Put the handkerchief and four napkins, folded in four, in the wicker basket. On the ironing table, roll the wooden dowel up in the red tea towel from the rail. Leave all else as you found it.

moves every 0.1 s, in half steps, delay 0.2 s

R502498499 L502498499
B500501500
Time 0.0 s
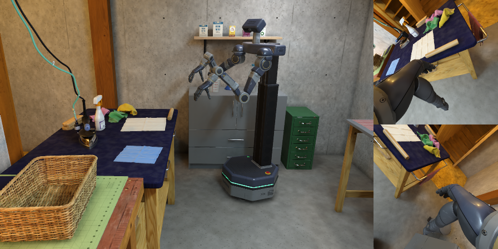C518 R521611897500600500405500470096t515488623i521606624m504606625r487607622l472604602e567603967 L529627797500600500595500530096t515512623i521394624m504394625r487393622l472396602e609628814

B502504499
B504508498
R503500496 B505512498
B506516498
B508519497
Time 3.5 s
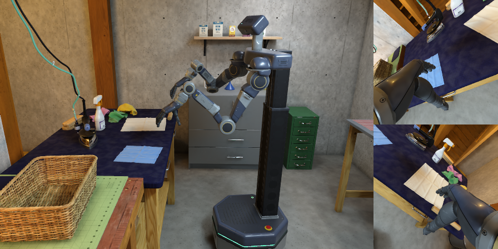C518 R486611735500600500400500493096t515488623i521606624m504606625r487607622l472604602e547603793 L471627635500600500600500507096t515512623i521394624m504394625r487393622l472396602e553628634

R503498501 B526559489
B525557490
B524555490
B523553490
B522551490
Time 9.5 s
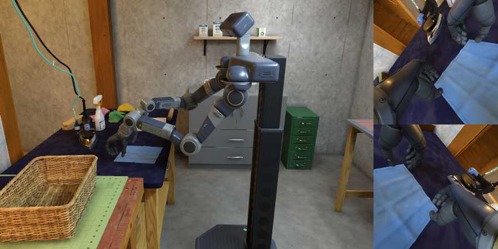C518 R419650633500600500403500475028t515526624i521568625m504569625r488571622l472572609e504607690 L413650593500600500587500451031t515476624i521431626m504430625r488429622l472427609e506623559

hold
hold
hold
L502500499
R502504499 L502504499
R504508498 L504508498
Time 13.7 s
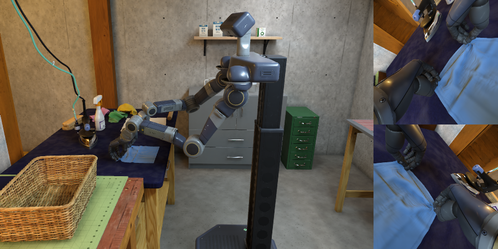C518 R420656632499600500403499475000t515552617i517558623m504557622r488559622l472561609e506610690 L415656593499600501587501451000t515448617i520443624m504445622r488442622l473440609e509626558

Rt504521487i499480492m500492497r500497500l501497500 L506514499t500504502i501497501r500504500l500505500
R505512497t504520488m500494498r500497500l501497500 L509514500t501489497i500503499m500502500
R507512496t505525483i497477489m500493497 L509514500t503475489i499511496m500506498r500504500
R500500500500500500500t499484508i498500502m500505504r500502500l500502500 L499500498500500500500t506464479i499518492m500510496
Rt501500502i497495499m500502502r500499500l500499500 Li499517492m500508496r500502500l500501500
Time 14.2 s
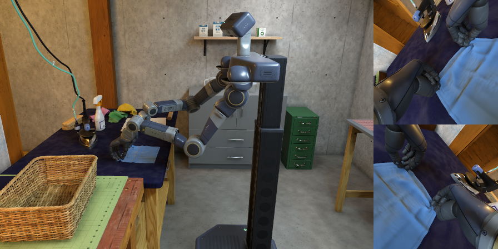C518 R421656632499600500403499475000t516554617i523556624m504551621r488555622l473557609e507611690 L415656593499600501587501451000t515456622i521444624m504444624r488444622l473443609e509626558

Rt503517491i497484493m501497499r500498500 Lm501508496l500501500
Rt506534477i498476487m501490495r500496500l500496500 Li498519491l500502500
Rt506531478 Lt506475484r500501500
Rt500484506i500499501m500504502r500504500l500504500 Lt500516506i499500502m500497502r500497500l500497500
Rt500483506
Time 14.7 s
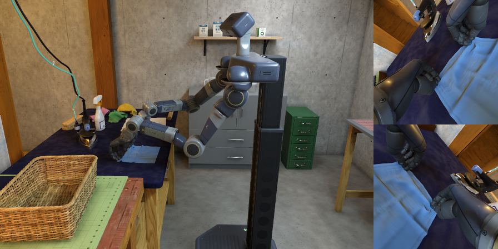C518 R421656632498600499403498475000t515554619i521557625m504553623r488552622l472554609e507611690 L415656593499600501587501451000t516445617i525446623m505447623r488446622l473444609e509626558

hold
Ri500499500 Li498494501
Li499493501m500495502
Rt500496501i501501500 Li498492502
Li498491503
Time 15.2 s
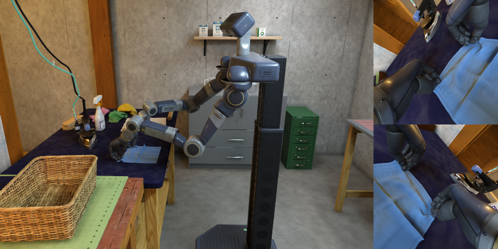C518 R420655632498600499403498475001t515540624i521555626m504556625r488557622l472559609e507611690 L415656593499600501587501451000t514441616i522449624m504448623r488443622l473441609e509626558

Rt500503501i500495500m500495500r500495500l500495500 L503498501t501516509i499498503m500501502r500505500l500505500
R504496500 L503492501i499500502
R504490500t500504500i500494499m500495500r500494500l500495500 L504488500t501515508i500503500m500502501r500505500l500505500
R504486498t500506500i500494498m500495500r500494500l500494500 L504484498t501512506i499506498m501504500r500505500l500505500
R504484498m500495500l500495500 L504482498t501512506i499506498r500505500l500505500
R504482500t502515494i499491497m500497498 L504482498t501511506
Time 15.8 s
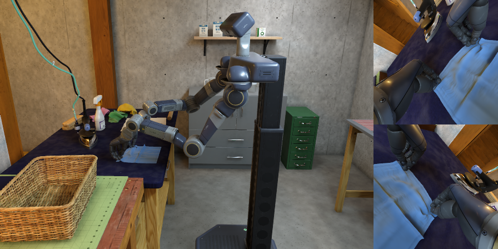C518 R421654632499600499403499475000t515541625i521551626m504551625r488551622l472554609e507610690 L415654593499600501587501451000t514442618i522448626m503450625r488448622l472446609e509626558

R504484500t505538481i497478490m501490494 L504486500
R504490498t509553464i495468482m501485491 L504492500t501514505i498503499m500499499r500497500l500497500
Rt501503499i499497499m500500499r500503500l500503500 Lt500515503i499502499
Rt501496500i499500500m499501500 Li500502499l500497500
Rl500503500 Lt500512503i500503499
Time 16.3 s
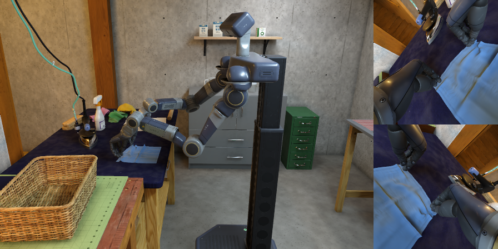C518 R421651632499600499403499475000t514548624i522550625m505550626r488547622l472549609e506610691 L416651593499600501587501451000t514442619i522447626m503450626r488451622l472449609e509625558

Rt501506497i499495498m499498499 Li500502500m500500501
Rt502516493i499491496m500496498 Lt499511503i500501500
Ri500491496 Li501501500m500499501
Rt502511495i500494497m500497498 Lt498510503
Rt501504498i500497499m500499500 Lt498509503i501500500
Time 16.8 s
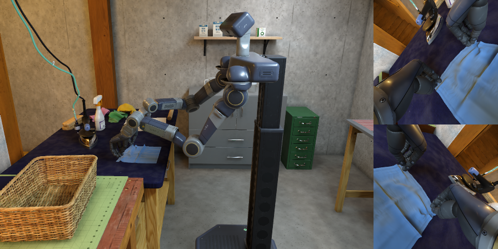C518 R421651632499600500403499475000t513545623i521551626m504550625r488550622l472553609e506610691 L416651593499600501587501451000t514446617i523449626m503452625r488449622l472447609e509625558

Rt501500499i499499500m500499500 Lt497509503
Ri500499500m500500501r500501500 Lt497510503i501499500m499497501
R504500500t500497500i500501500m500502500r500503500l500503500 L504498498500498500500t497513503i501496501m499494501r500497500l500497500
R509500500t500492500i501506500m500507500r500507500l500507500 L505498497501496502500t496519504i501490502m498489502r500492500l500494500
R509500500501498502500t500490501i500510500m500509500r500508500 L505500497501496502500t496521504i502486503m498487502r500491500l500493500
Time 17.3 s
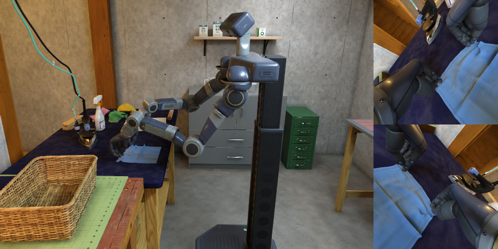C518 R421651632499600500403499475000t514543623i523551626m503550626r488551622l472553609e506610691 L416651593499600501587501452000t514447616i525451625m503453624r488449622l472447609e509626558

R508500498i499508500l500506500 L505500497t496521504m500488502r500494500l500493500
R508500498t501493501i499507500m500506500r500506500l500506500 L504500498500496500500t499512502i500488502m501492501r500494500l500492500
R509500500500498500500t501494500i499506500m501506500r500506500l500507500 L505500497t501507502m501494501r500495500l500493500
R509500500 L505500497501496502500t502505502i499490500m501494500r500494500l500494500
R508500498t500495500i500505500m500505500r500505500l500505500 L505500497t502504502i500490500m500495499r500494500l500495500
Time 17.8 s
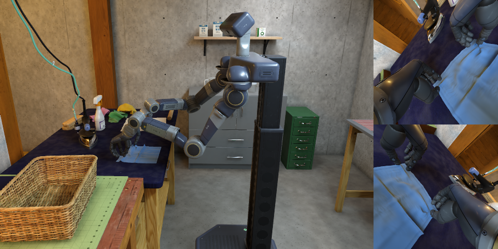C518 R423651632498600500404498474016t514531624i522562626m503562625r488562622l472564609e508611691 L417651592498600501589502455017t511470620i524440628m503438626r488438622l472435609e510627558

R508500498t501497501i499502500m500503500 L506500499500496500500t502504502i499492499m500495500r500495500l500495500
R509500500499498503500t501496501i499503500m500504500r500505500l500505500 L505498497500496500500i499494498m500497500
R507500501 Lt502504501i498494498m501496500r500496500l500495500
R507500501t500496500i500504500m500505500r500505500l500505500 L505500497501496502500i499495498
R508500498 Lt501505500i499494499m500495499r500495500l500495500
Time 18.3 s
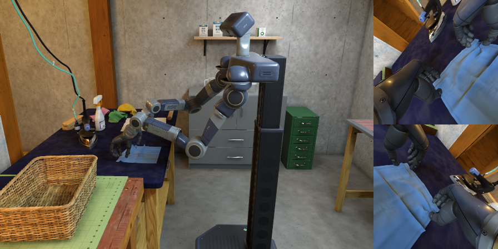C518 R425652632497600499404497473027t515526625i521568626m504568626r488569622l472571609e510612692 L418651592498600501591503458030t513477623i522431627m503431626r488431622l472428609e512627558

R508500498500498500500 L504502498500498500500r500496500
R504504500i500501500 L504506498500498500500t501502501i499498499
R502510499 L504510500m500499500
R502512499 L502510499
R502510499 L502510499
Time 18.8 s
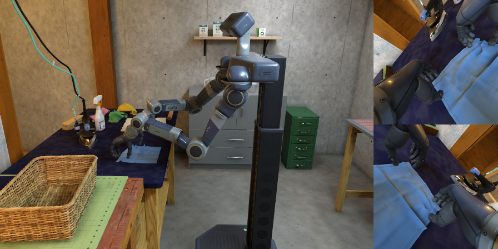C518 R426653632497600499404497472034t515523624i521571626m504572626r488572622l472574609e511613692 L418653592497600501592503460040t515481624i521426625m503426625r488425622l472424609e513628558

R502510499 L502512499
R502510499 L502508499
Re496496502 L502502499
L502502499
hold
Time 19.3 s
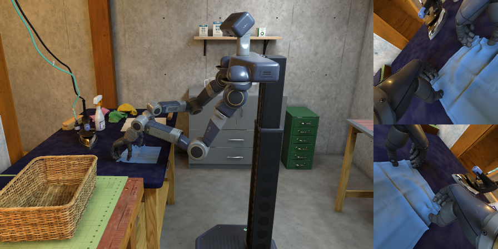C518 R426655632497600499404497472034t514523624i521571626m504572626r488572622l472574609e511613692 L418655592497600501592504460039t515480624i521426625m504426625r488425622l472424609e514629558

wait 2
R503508501 L500504500
Rt501499500 L500508500
R502510499 L502508499
R502510499
L502510499
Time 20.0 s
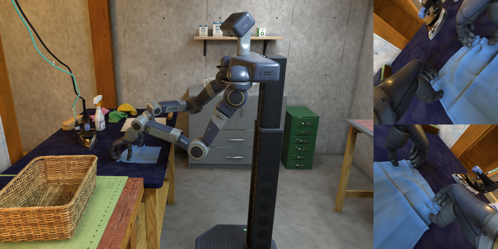C518 R426655632497600499404497472034t515523624i521571626m504572626r488572622l472574609e511613692 L418655592497600501592504460040t515481624i521426625m504426625r488425622l472424609e513629558

hold
hold
R502510499 Lt500500501
hold
hold
Rt502498501 L502512499
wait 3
R502512499502500499500 L502512499499500498500t501499500
R502510499501500497500 L502510499498500496500
R502510499501500497500 L502510499498500496500
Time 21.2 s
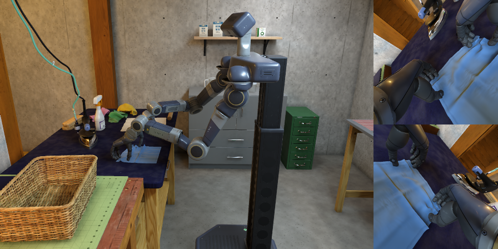C518 R426655632497600500404497472034t515523624i521571626m504572626r488572622l472574609e511613692 L418655592498600501592503460040t515481625i521426625m504426625r488425622l472424609e513628558

R502510499501502497500t501500500i500498499m500499499r500495500l500495500 L502510499t500497499r500505500l501505500
Rt501507499i500495499m500498499r500493500l500493500 L504510498499502498500t500491499i500503500m500502500r500506500
Rt501512497i500493498m500496499 Lt501486497i500506499m501503499
Rt501514497i500493499 L502510499500500500500t501485497i500507499m501504499l500502500
Rt501511498i500495499m500497500r500498500 Li500506499r500502500l500503500
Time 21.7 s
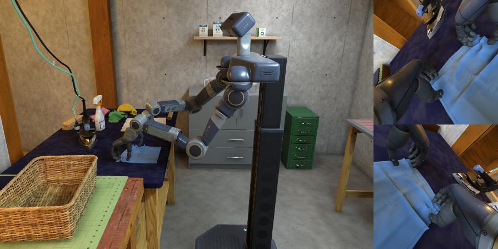C518 R426656632500600500404500472027t515527623i521567625m504570624r488566622l472568609e510612692 L418656592500600500591500459031t515474624i521428625m504428625r488431622l473428609e512628559

Rt500503500l501498500 L505510497t499510502i500497501m500499501r500496500l500497500
R504508500t500498501i500500501r500498500l501497500 L505512497i500495502m499497502l500496500
R502498499500500500500i500500501m500499501r500497500l500497500 L502498499500500500500i500493502
Lt500508501
Rt500500501i500498500m500498500r500497500l500498500 L500502500i500496500
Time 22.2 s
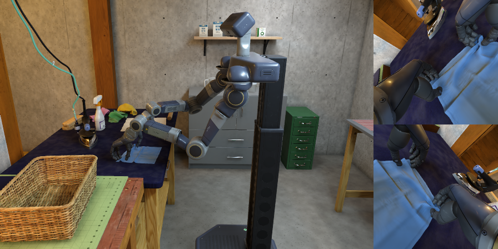C518 R426656632499600500404499473015t516534622i521563624m504566624r488563622l473564609e510613692 L418655592499600500591501460033t515476624i521429626m504428626r488427622l473426609e512628559

Rt500501500 Li500499500
Rm500499500l500498500
Rt500502500i500498500m500498500r500498500l500498500
R502504499t499500500i500499500m500499500r500500499l500500499 L504504498i500501500m501499500
R502506499t499496501i500502500m500500501r500503500l500503500 L504508498t500500501
R503508501t499494502i500505501m500502501r500506500l500506500 L502510499
R503510501t499493502 L502512499i500501500
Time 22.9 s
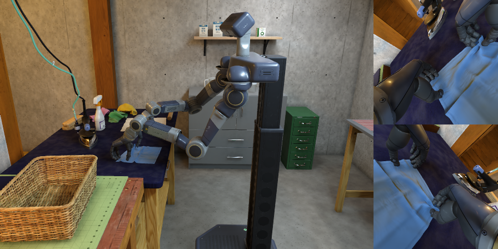C518 R426656632499600499404499472012t516535623i521560624m504563624r488559621l472561609e510613692 L417655592498600500591502460038t515479624i521426626m504427626r487427622l473425609e512628559

Rt499493502i500504501 Lm500501499
Rt499492502i500503501m500502501 Lt500498500i500503500m500503500r500502500l500502500
Rt500491502i500503501 Lt500494499i500504499m500502499r500506500l500506500
Rt500491502 L504512498t501488498i500507499m500503500r500506500
Rt500491502 L502510499t501483496i500508498m500503499r500505500l500505500
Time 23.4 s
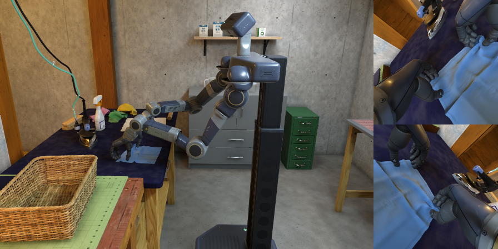C518 R426656632498600499404498472017t515533624i521564625m504565625r488565622l472567609e510613691 L417655592499600500591501460036t515479625i521428626m505428625r488428622l473426609e512627559

Rt500491501
R503510501t500490501 Lt501491498i500505499m500504499r500503500l500503500
Li500503500
R505508502 Li500503500r500503500l500502500
L504508498t500498500i500503500m500502500r500503500l500502500
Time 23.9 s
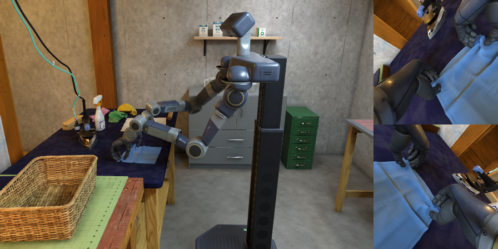C518 R425655632499600499404498472022t515528624i521565626m504565625r488565622l472567609e510613691 L417656592498600500591502460011t516462621i521438624m505433624r488435622l472433609e512628559

Rt500496501i500499500r500499500l500499500 Lt500497500m500502501l500503500
Rt500506499i500495499m500498499r500494500l500494500 Lt500499500r500502500
Rt501512498i500492498m500496499 L505510497t499502501i500500501r500502500l500503500
Rt501515496i500492497m500495498 Lt499504502i500499501m499501501r500503500
Rm500496499r500498500l500498500 Lt499505502l500502500
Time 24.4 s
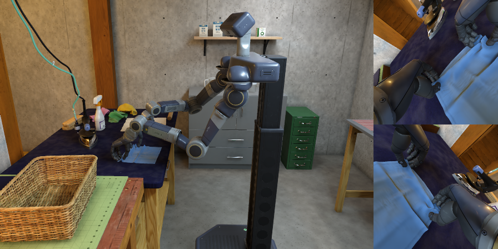C518 R426655632499600500404499472022t515527624i521563625m504565625r488562622l472564609e510613692 L417656592498600501591502460005t516459621i521441623m505437624r488439622l472437609e512628559

Ri500497500r500498500l500498500
R502506499i500498500 Lt500505501i500498501m500499501r500499500l501500500
Rt500502500m500499501 Lt499507502i500497501r500497500l500497500
R503508501t500502500i500498500m500499500r500499500l500499500 Lt499508502i500496501r500495500l500495500
Rt500501500i500499500r500498500l500498500 L504510498i500496501
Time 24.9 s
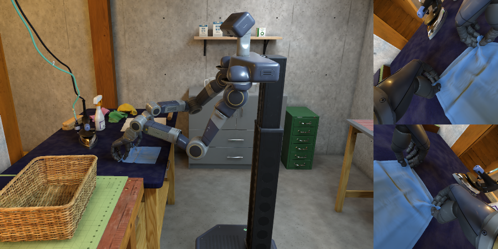C518 R426656632498600499404498472003t516541621i521556623m504560624r488558622l472560609e510613691 L417656592498600501591502460008t516463622i521441624m504438624r488441622l473439609e512628559

Rt500499501i500500501m500499501 Lt499508502i500496501
R503510501r500498500 L504510498t500504502i500499501m500501501r500501500l500502500
Rt500503499i500498499m500498500 Lt500499500r500505500l500505500
Rt500505499i500497499m500498500r500498500l500498500 Lt501493498i500504499m500502499r500506500l500505500
Rt500502500i500499500m500499501 L504510498t501488496i500507498m500503498r500505500l500505500
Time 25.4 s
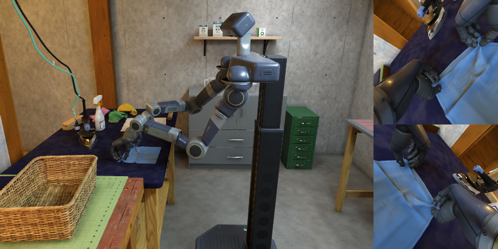C518 R425656632498600499404498472002t516540622i521555624m504558624r488556622l472558609e510613691 L417656592498600501591502460013t515466623i521438625m504437625r488436622l472435609e512628559

Lm500503499
Rt500505498i500497499m500499500
Rt500506498i500496499m500498500r500499500l501499500
L504508498t500496499i500503499m500501500r500501500
R503508501 L504510498
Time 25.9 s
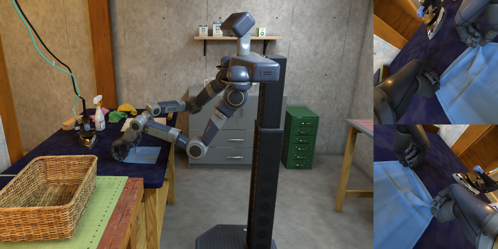C518 R425656632498600499404498472000t516541622i521554624m504556624r488553622l473555609e510613691 L417656592498600501591502460000t516456621i521443624m504442624r488443622l472441609e512628559

Rt501507498
Rr500499500l500499500 Lt500496499m500501500r500501500l501501500
R505510502t501506498 L505510497
Ri499496499m500498500 Li499504499
R503510501t500507498i499495499 L504512498t500495498l500501500
Lr500501500
Rm500498499r500499500l500499500
R504510503t501509497i500494498m500497499 L503512496i500504499
hold
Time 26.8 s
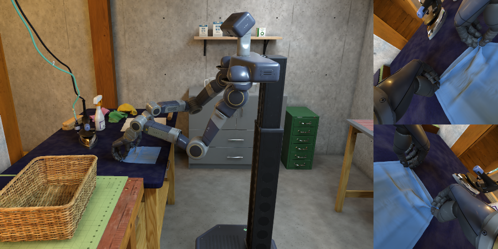C518 R425656631498600499404498472000t515540623i520554625m504556624r488552622l473554609e510613691 L417656592498600501591502460000t515456621i520443624m504443624r488445622l473443609e512628559

hold
Rr500499500
L504510496
hold
Lm500501500
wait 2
R504502500 L505504497
R506494499 L508496498
R506488499l500499500 L509490500
R508482498 L507482501i500505499
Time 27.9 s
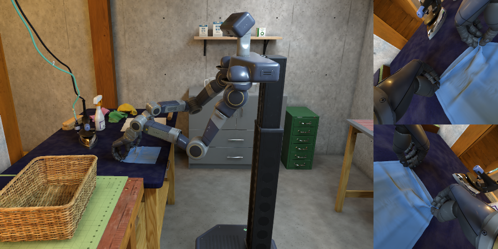C518 R426655632499600500404499472000t516541623i521554625m504555624r488550622l473553609e510613691 L418656592499600500591501460000t516456621i521443624m504444624r488445622l473443609e512628559

R508480498 L507480501
R507480496 L507480501l500501500
R505480497 L507482501r500501500
R505484497 L504484500t501494498m500501500
R504490498 L504490500
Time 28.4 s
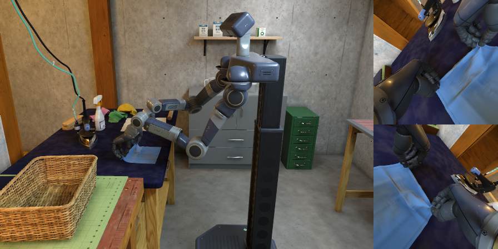C518 R427651631499600500404499472000t516541623i521555625m504554624r488550622l473552609e510612692 L419651593499600500591501460000t515456621i521443624m504444624r488445622l472444609e512628559

hold
Li499505498
R504500498
Ll500501500
hold
R502500499
hold
L502498499
R502500499
hold
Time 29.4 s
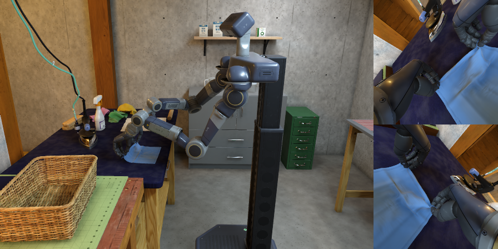C518 R428650631499600500404499472000t516541623i521555625m504554624r488550622l473552609e510612692 L420650593499600500591501460000t515456621i520443624m504444624r488446622l472445609e512628559

hold
R496502500 L496502500
R489504501 L488504499
R485506501 L486504498
R485506501 L486506498
R487504502 L487506500
R489504501 L488504499
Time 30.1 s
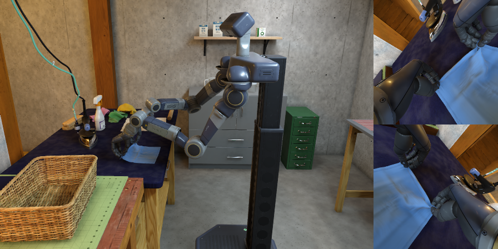C518 R425651631499600500404499472000t516541623i521555625m504554624r488550622l473552609e508611691 L417651593499600500591501459000t515456621i520443624m504444624r488446622l472445609e510626559

R496508500 L497508499
R504512500 L506512499
R511516499 L511516499
R511514499 L509514500
R511514499 L509514500
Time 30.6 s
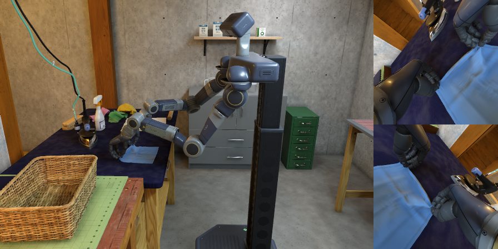C518 R423654631499600500404499472000t516541623i521555625m504554624r488550622l473552609e508612690 L415654593499600500591501460000t515456621i520443624m504444624r488446622l472445609e510627559

R508514498e504500503 L509514500
R504512500t500505498i500496498r500502500l500502500 L506510499
R500512500t500498501i500502500m500504501r500507500l499507500 L502510499
R497512499t499493502i500505501m500506502r500509500l499508500 L497510499t501498499i500503499m500499500r500499500l500498500
R496510500t500490502i500508501m500508501r500510500l500509500 L495510498t500507502i500498501m500496501r500494500l500493500
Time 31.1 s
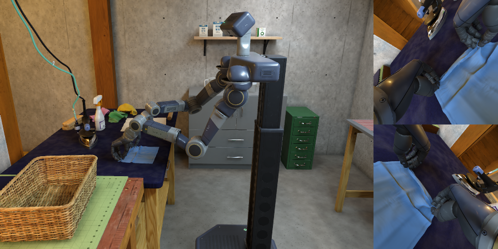C518 R424656631498600499404498472000t516541622i521554624m504554624r488551622l473553609e509612691 L416656593498600501591502460000t515455621i520443624m504444624r488446622l472445609e511627559

Rt500488502i500510501m500508501r500507500l500508500 L495510498t500513503i501494501m500493501r500491500
R496512502t499488502i500509501l501505500 L495510498t500513503i501492502r500492500l500493500
R496512502t499485502i500511501m500508501r500505500l500506500 L497510499t500516502i501488501m500490501r500492500l500492500
R498512501t498484502i500509501m500508501 L499510498t500514502i500490501m500493501r500496500l500495500
R499512503t498482501i500510500m500510500r500506500l500506500 L499512498t500518501i500487501m500490501r500494500l500493500
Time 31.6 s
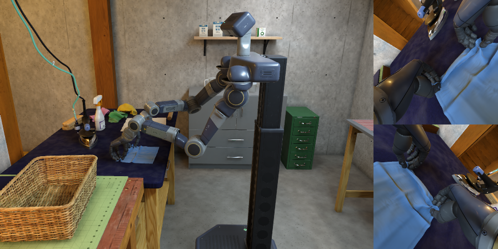C518 R423656631498600499404498472014t516535623i521563625m504563625r488563622l472565609e508612690 L415656593498600501591502460009t516463623i521440625m504438625r488437622l472437609e510626559

R499512503t498483500i500508500m500508500 L499512498t499516501
R498514501t499482500i500507500m500508500r500505500l500505500 L499512498t499519500i500489500m500490500r500494500l500494500
R498512501t499482500i500503500m500504500r500506500l500506500 L497512499t499517500i500490500m500491500r500495500l500495500
R498512501m500503500 L497512499t499517500i500489500m500491500r500495500l500494500
R498512501t500488500i500502500m500503500r500505500l500505500 L499510498t499516500i500490500r500495500l500495500
